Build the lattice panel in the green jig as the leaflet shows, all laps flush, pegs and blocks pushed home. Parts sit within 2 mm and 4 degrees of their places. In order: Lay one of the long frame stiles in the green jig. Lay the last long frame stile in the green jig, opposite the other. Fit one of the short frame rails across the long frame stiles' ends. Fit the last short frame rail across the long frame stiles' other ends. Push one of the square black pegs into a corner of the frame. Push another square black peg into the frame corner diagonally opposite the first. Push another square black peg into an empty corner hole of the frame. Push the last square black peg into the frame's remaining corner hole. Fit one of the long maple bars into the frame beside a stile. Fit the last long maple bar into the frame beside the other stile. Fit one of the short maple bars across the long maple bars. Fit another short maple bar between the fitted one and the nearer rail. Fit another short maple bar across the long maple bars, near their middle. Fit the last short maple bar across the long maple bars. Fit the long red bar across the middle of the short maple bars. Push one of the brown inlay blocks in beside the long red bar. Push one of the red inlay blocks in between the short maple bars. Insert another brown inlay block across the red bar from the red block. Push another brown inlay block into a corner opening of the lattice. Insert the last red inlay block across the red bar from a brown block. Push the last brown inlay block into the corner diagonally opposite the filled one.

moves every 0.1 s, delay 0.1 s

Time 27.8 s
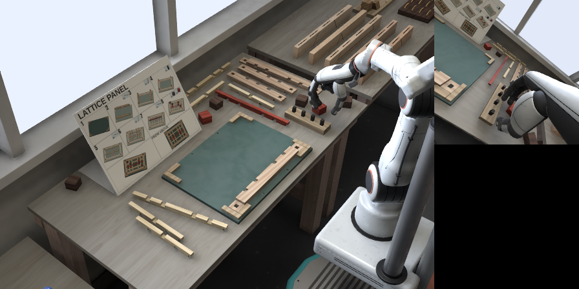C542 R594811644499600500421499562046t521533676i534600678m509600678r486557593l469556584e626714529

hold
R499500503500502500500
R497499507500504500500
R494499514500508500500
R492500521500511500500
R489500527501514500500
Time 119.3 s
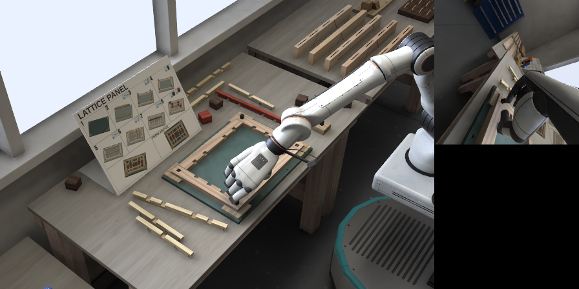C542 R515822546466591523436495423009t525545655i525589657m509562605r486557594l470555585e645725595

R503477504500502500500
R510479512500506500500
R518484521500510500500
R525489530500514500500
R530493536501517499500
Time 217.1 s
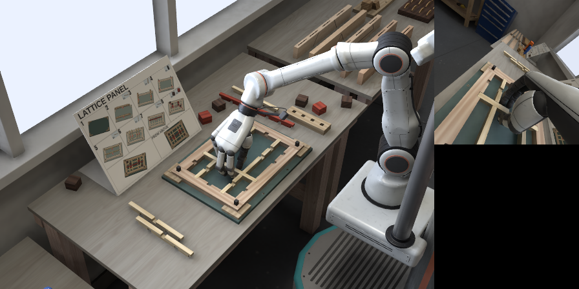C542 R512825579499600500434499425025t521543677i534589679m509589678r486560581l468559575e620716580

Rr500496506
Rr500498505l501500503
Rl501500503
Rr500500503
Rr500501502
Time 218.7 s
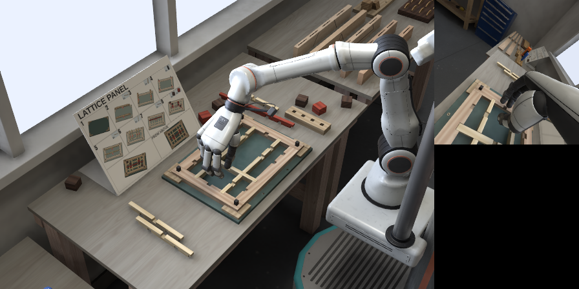C542 R500811563500600500434501425024t521544677i534589678m509589678r486557594l469555585e616716577

R470499458499499502500
R469498457499499502500
R470499458
R469499456
R470499457499499502500
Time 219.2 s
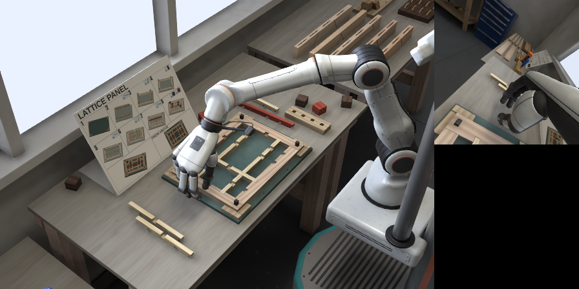C542 R483810539501600500436501423024t521544677i534589678m509589678r486557594l469555585e601722572

R470500457
R470503459
R472506462499499501500
R479511470
R485515478
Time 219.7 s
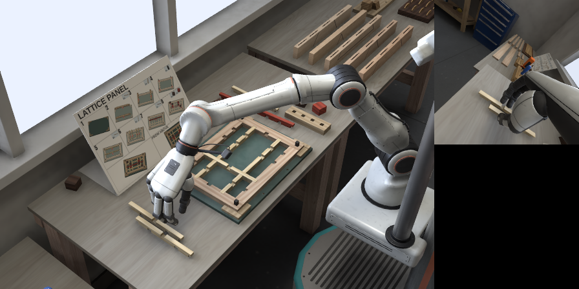C542 R467812516501600500437501422024t521544677i534589678m509589678r486557594l469555585e585733564

R492513489
R497509496
R500504500
R501502501
hold
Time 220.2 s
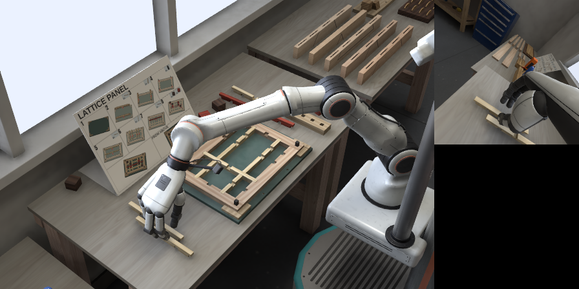C542 R463818510500600500438500422024t521544677i534589678m509589678r486557594l469555585e580738561

hold
hold
hold
hold
R501498501
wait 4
R501499500
hold
hold
R497502501
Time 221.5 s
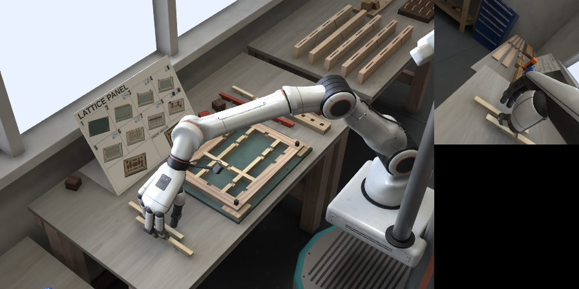C542 R463818510500600500437500422024t521544677i534589678m509589678r486557594l469555585e580738562

R492506502
R488511503
R487514503
R492513502
R498509500
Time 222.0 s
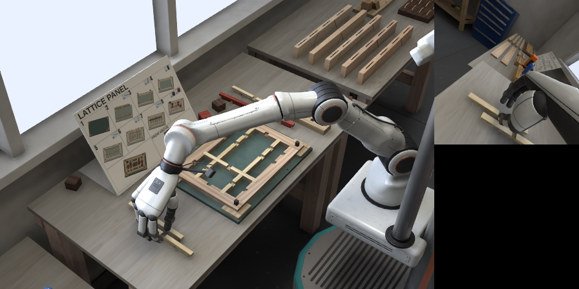C542 R457824511500600500437500422024t521544677i534589678m509589678r486557594l469555585e575743561

R500504498
R499502497
R498501496
R497500496
R498500495
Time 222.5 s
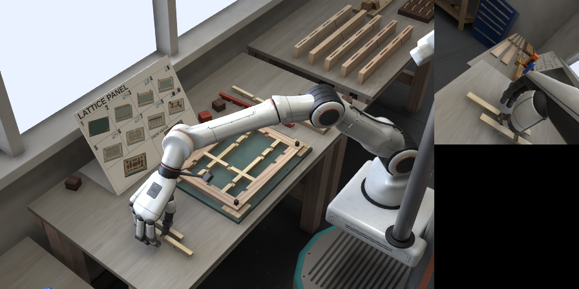C542 R456826510500600500437500422024t521544677i534589678m509589678r486557594l469555585e573745561

R498499496
R499499497
hold
R502497501
R502494502
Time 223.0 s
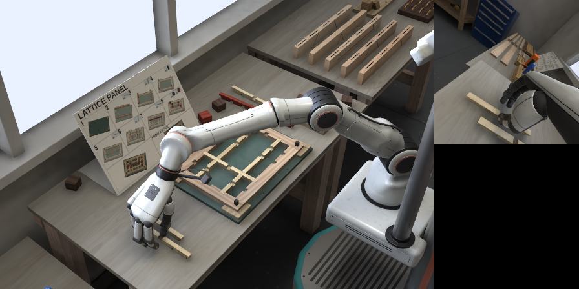C542 R455826509500600500437500422024t521543677i534589678m509589678r486557594l469555585e572747560

R503491502
R503491502
R502491502
R501493501
R501495500
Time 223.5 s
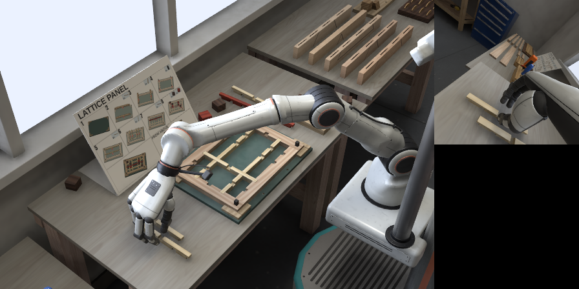C542 R455823509500600499437499422024t521544677i534589678m509589678r486557594l469555585e573746560

hold
hold
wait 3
R506499499500499501500
R510500498
R514501497500499500500
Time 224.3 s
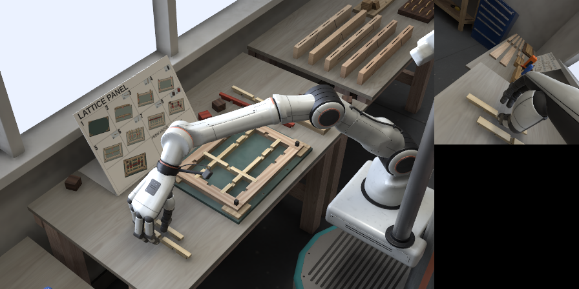C542 R456822509499600500438499422024t521544677i534589678m509589678r486557594l469555585e574745560

R516503496
R511508497
R505511499
R502512500
R501509501
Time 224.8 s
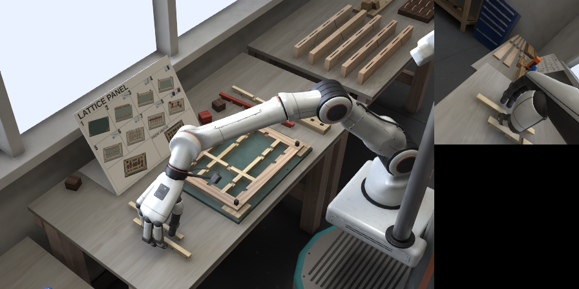C542 R461826508499600500439499421024t521544677i534589678m509589678r486557594l469555585e577741560

R501504501
hold
hold
R501498500t500503500i499499500m500498500
Rt500505500i499496500m500495500
hold
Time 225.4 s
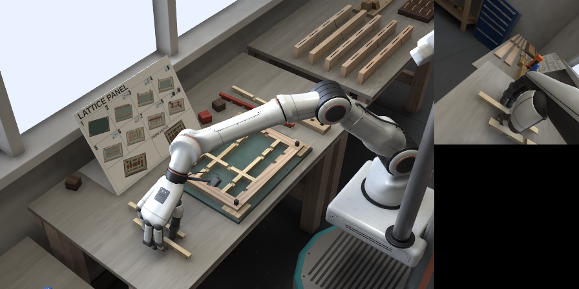C542 R461828508500600500439499421023t521544677i534589678m509589678r486557594l469555585e577742560

Rt500504500i500496500m500495500
Rt500504500i500496500m500495500
Rt500504500m500495500
Rt500499500i500496500m500500499
Ri500496500m500501499
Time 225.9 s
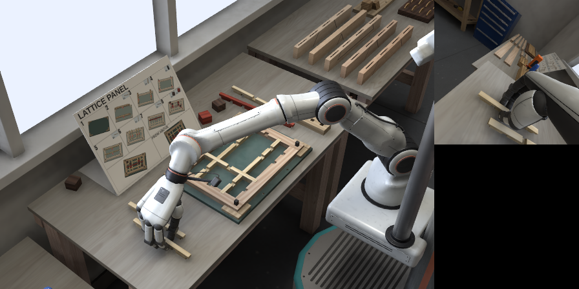C542 R461828508500600500439499421012t521550677i533583678m509582678r486557594l469555585e577742560

Rt500504499i500501500m500497499
Rt501511497i500499499m500495499r500501497l501501498
Rt501516496i499497498m500493498r500500496l501501496
Rt501515495i499494498m499492497r500500496
Rt501514496r500500496l501501496
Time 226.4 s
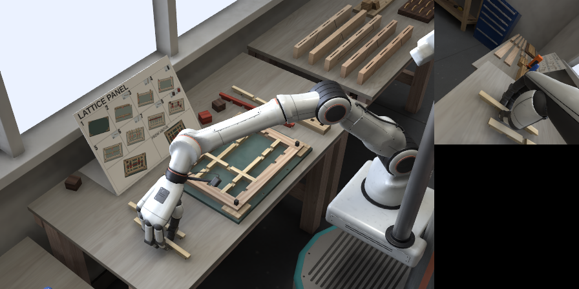C542 R461828508500600500439499421010t522551676i534583678m509581678r486557591l470556583e577742560

Rr500500496l501501497
Rr499500496l501501497
Rr499501496l500501497
hold
R501498500r500501496l500501497
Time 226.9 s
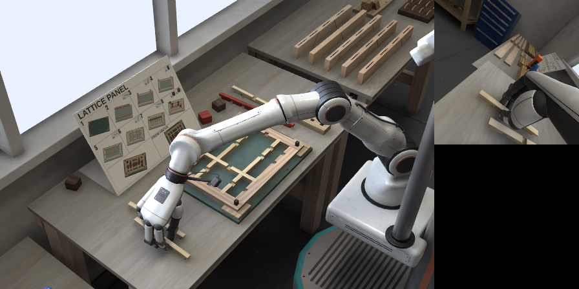C542 R461828508500600500439499421009t522551677i534582678m508581678r486557585l470558577e577742560

R501494500
R502487501r500501497l500501497
R502475502
R505467506r500502498l500501498
R513467518
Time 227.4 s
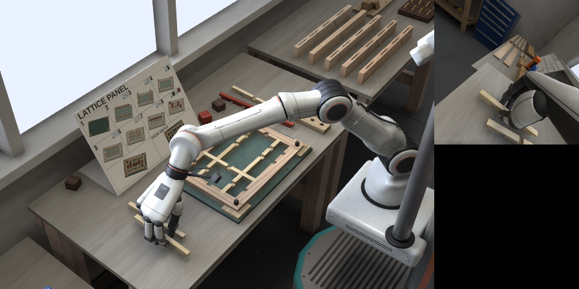C542 R461823508499600499439499421009t522551677i534582678m508581678r486558581l469559573e578740560

R522472530
R528481539r499502499
R531491542
R532497545
R532499544
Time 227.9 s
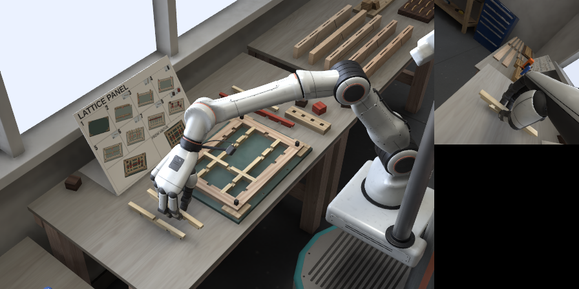C542 R472811524498600499438498421009t522551677i534582678m508581678r486561579l469560572e591728568

R533500545
R533500544500500499500
R532500544
R532501545
R531502543
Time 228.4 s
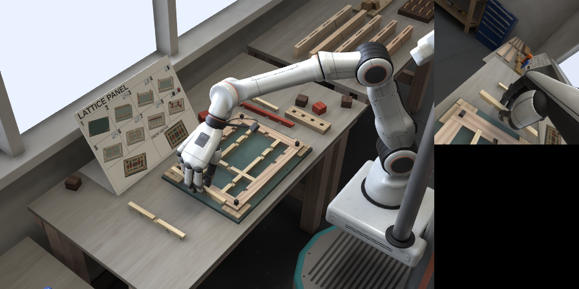C542 R489811548497600498438497422009t522551677i534582678m508581678r486561579l469560572e607719575

R529505541
R524508533t500513496m500492496
R519511526
R511511514
R506510507
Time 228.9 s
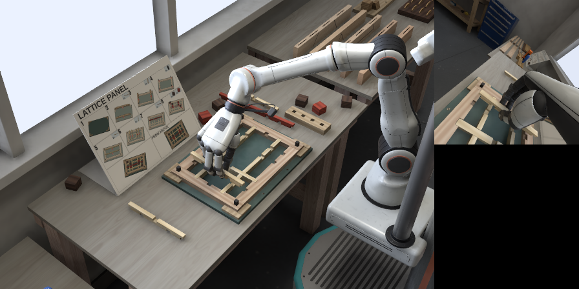C542 R502814567498600498438497422009t522551677i534582678m509581678r486561579l469560572e616716579

hold
R502501501
hold
hold
hold
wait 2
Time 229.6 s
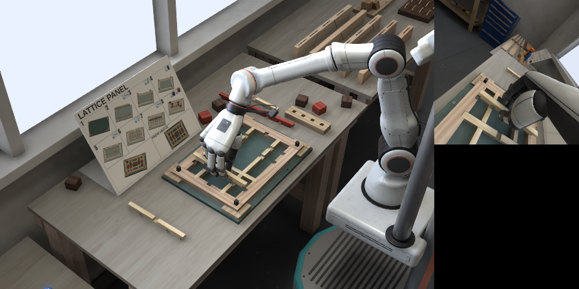C542 R504817569499600499438498421009t522551677i534582678m509581678r486561579l469560572e616717579

R501500498498498503500
R501502497496496506500
R501505498495497506500
R501506500494499505500
R502506501
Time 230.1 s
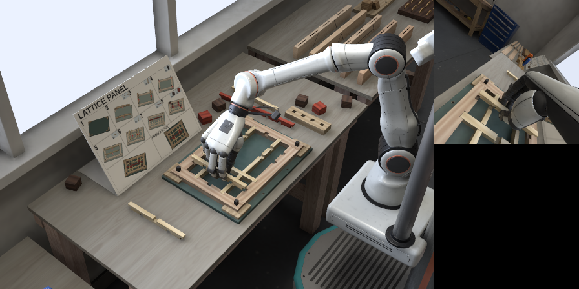C542 R503819568492599493442490419009t522551677i534582678m509581678r486561579l469560572e616717580

R502505501
R501504500
R500503501
R501504500
R502505500
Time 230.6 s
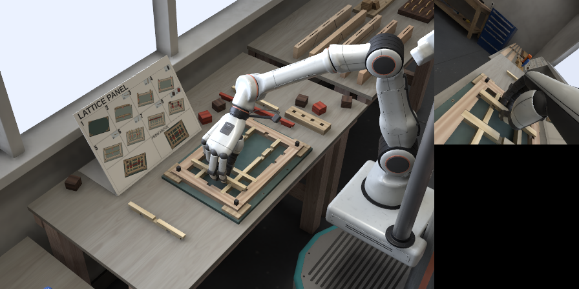C542 R503821568491599491442487420009t522551677i533582678m509581678r486561579l469560572e615717581

R502504500
R502503501
R502502502
R503502503
R504502504
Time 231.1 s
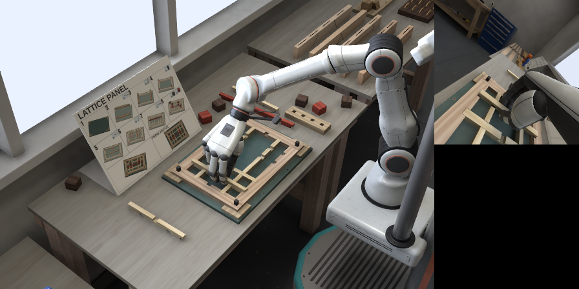C542 R503823568490599491442487420009t521551677i534582678m509581677r486561579l469560572e614717581

R504502503501500499500
R501503501504500497500
R499502498507500496500
R499502498507500496500
R499502498505500497500
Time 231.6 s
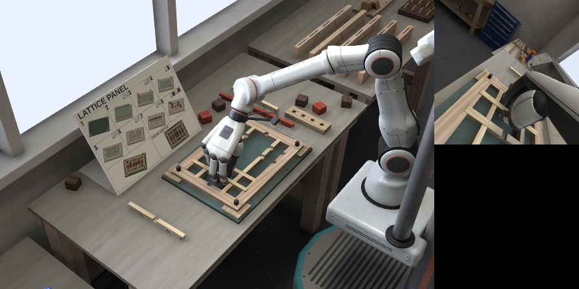C542 R504825569495600497441495419009t521551677i534582678m509581678r486561579l469560572e614717580

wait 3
Rt500509497i499496498m500493497
Rt500503499i500499499m500498499
Rt500499500i500501500m500501500
Rt500499500i500502500m500502500
Rt500499500i500502500m500502500
Rt500498500i500503500m500502500
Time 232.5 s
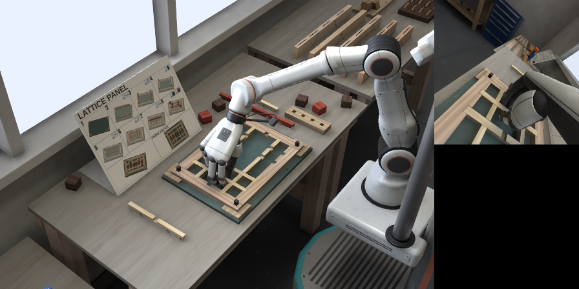C542 R504825569497600500441498419013t521549677i533584677m509582678r486561579l469560572e613718580

Rt500495500i500505501m500506500r500499502l500499502
Rt500495500
Rr500497508l500498506
Rt500499500m500502501r500498505l501497508
Rm500502501r500496506l501498505
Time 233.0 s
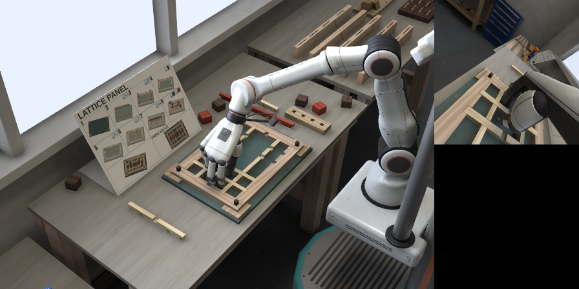C542 R504825569497600500441498419023t521544677i533589678m509588677r486558585l468558576e613718580

Rr500499507l501500502
Rl501500502
Rm500502500r500501505
Rl500500502
Rl500500502
hold
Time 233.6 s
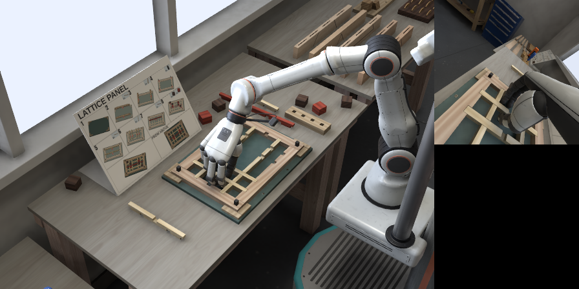C542 R504825569497600500441498419024t521543677i533589678m509589678r486557594l469556582e613717580

R501500500m499502501
Rl501499501
hold
R501501500
hold
Rm501502501
R501497500
R501492500
R500483499m500500499
R498473498m500499499
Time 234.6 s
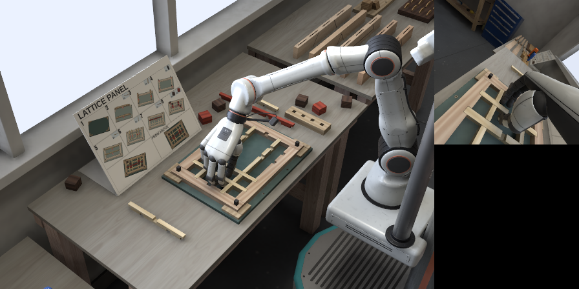C542 R504824568497600500441498419025t521544677i533589678m509591679r486557594l470555584e614717580

R489471490500500499500
R477476479m500499500
R467484471
R462491466
R461496464500501500500
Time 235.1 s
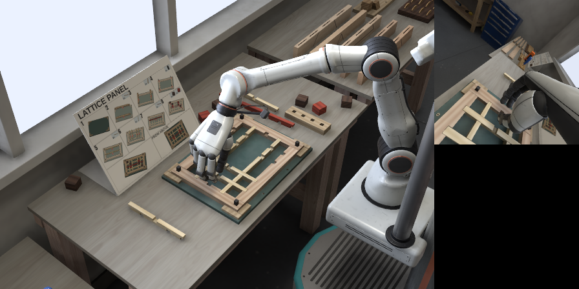C542 R494812560498600500442499419024t521543677i533589678m509589678r486557594l470555584e609719578

R460498464
R460498465499501501500
R459499463
R460501464
R461504465499501501500
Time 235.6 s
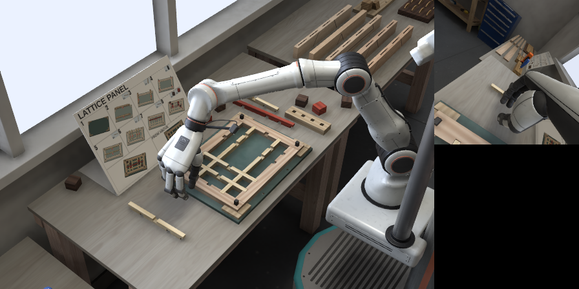C542 R472811541501600501441501420024t521544677i533589678m509589678r486557594l470555584e590729573

R467508470
R474513476
R484514485
R492512493
R498507498
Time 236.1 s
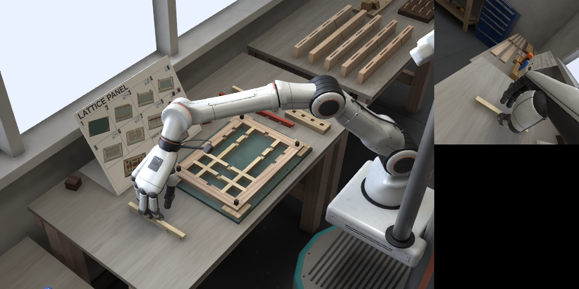C542 R457817526502600501440501420024t521544677i533589678m509589678r486557594l470555584e574743567

hold
hold
hold
R501499501
hold
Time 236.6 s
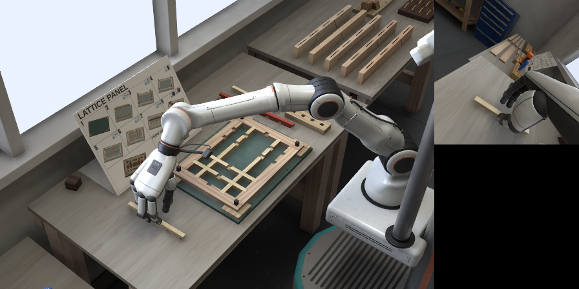C542 R456819525500600500440500420024t521544677i533589678m509589678r486557594l470555584e574743567

R501498501
hold
hold
hold
R501499500
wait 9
R502504499
R502510498
R502515498
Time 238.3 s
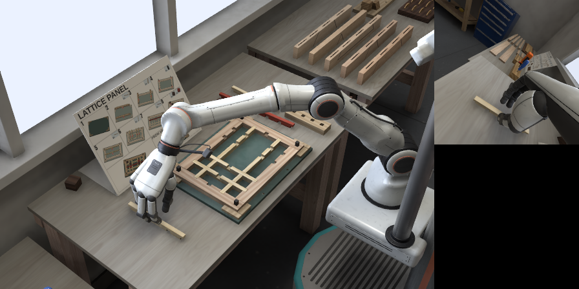C542 R456819526500600500440500420024t521544677i533589678m509589678r486557594l470555584e574743567

R502517499500499501500
R502516500
R502511500
hold
R501500501
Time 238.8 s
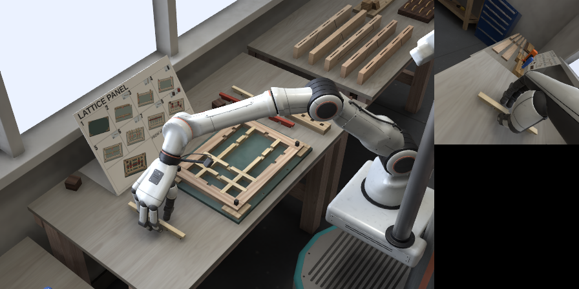C542 R456828525499600500441500420024t521544677i533589678m509589678r486557594l470555584e573744567

hold
hold
Rt500503500i500497500m500497500
Rt500506500i500495500m500495500
Ri500494500m500495500
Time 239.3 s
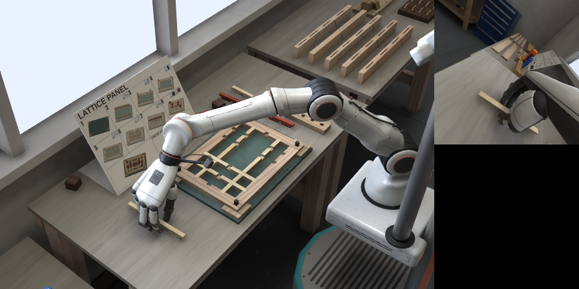C542 R456828525499600500441500420021t521545677i533587678m509588678r486557594l470555584e573744567

Rt500505500i500494500m500495500
Rt500505500i500494500m500495500
Rt500500499i500499500m500495500
Rt500503499i500497499m500499499
Rt501509497i499496498m500498498r500500497l500500498
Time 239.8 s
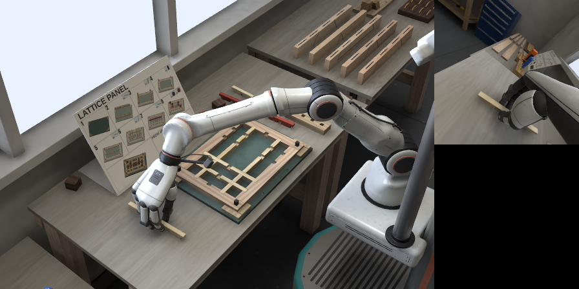C542 R456828525499600500441499420012t521548677i534582679m509581678r486557594l470555584e573744567

Rt501515496i499493498m499496498r500500496l501501496
Rt502515496m499494498r500500496
Ri499493498r500500496l501501496
Rm500494497r500500496l501501497
Rr500500496l501501497
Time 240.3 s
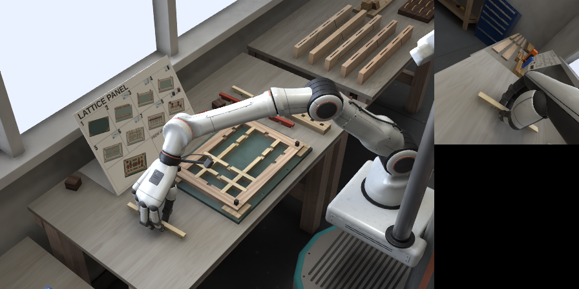C542 R456828525499600500441500420009t521551677i534581679m509582678r486557589l470557579e573744567

Rr500501496l500501497
hold
R501498500r500501496l500501497
R501493500
R502487500i498492497r499501497l500501497
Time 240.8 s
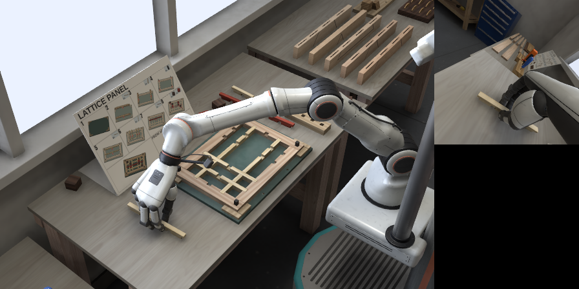C542 R456828525499600500441500420009t521551677i534581679m509582678r486558583l470558575e573744567

R503476501
R505469504r499502498
R514467514
R525472524
R532481531499501499500r500502499
